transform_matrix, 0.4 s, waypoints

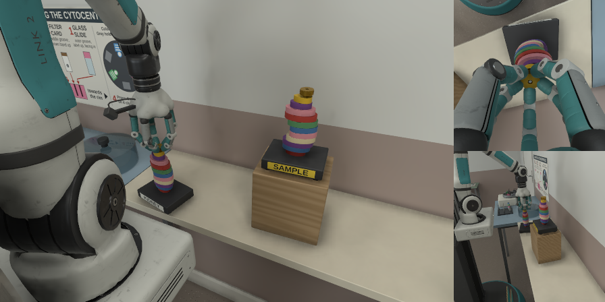R 389 145 179, 0 0 -100, 96 28 0, 19, tips 0 -17 145, 17 -7 146, 12 14 147, -10 15 146, -16 -5 146. Camera -78 -296 523, 76 40 -51, 45 -89 -3
matrix: -0.284 0.959 0.002 0.389 0.959 0.284 0.003 0.145 0.002 0.003 -1.000 0.179; gripper: 0.019; thumb: 0.000 -0.017 0.145; index: 0.017 -0.007 0.146; middle: 0.012 0.014 0.147; ring: -0.010 0.015 0.146; little: -0.016 -0.005 0.146

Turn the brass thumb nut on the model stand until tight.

matrix: 0.533 0.846 0.004 0.389 0.846 -0.533 0.000 0.144 0.002 0.003 -1.000 0.178; gripper: 0.005; thumb: 0.000 -0.005 0.139; index: 0.002 0.003 0.136; middle: -0.003 0.000 0.136; ring: 0.000 0.001 0.136; little: 0.001 -0.003 0.137
